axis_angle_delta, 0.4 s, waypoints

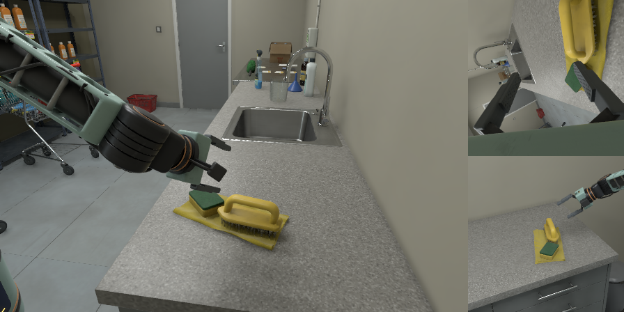R 688 183 183, 37 74 -56, -16 -54 -82, 80. Camera 797 -339 464, -14 89 -43, 99 15 0

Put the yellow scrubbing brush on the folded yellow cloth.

position: -0.7 -0.3 1.1; rotation: -0.05 0.67 0.74 0.3; gripper: 8.0
